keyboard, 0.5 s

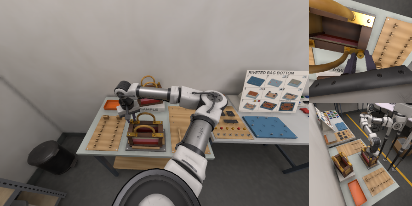R -137 519 388, 0 100 1, -91 1 -41, 24. Base. Camera 665, 0 70 72, 100 0 0

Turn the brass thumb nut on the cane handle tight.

> f1 w1 q25 x15
